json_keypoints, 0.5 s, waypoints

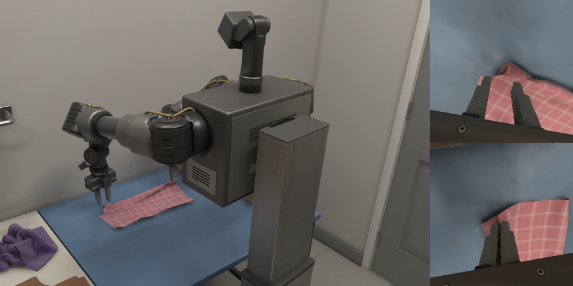R 569 -136 853, -16 6 -99, -99 -4 15, 2. L 605 179 855, -1 -6 -100, 9 -99 6, 30. Base. Camera -690 844 1755, 65 -63 -41, -68 -73 4
{"right": {"points": [587.9, -143.8, 971.0, 580.1, -135.8, 851.0, 558.3, -136.6, 854.4]}, "left": {"points": [606.4, 185.7, 974.6, 607.3, 153.9, 856.3, 602.9, 203.3, 853.4]}, "base": [0.0, 0.0, 0.000]}

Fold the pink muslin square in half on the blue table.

{"right": {"points": [587.8, -143.8, 970.9, 580.2, -135.8, 850.9, 558.0, -136.6, 854.4]}, "left": {"points": [607.2, 182.9, 973.7, 605.3, 149.2, 855.4, 608.1, 202.7, 852.3]}, "base": [0.1, 0.0, 0.000]}
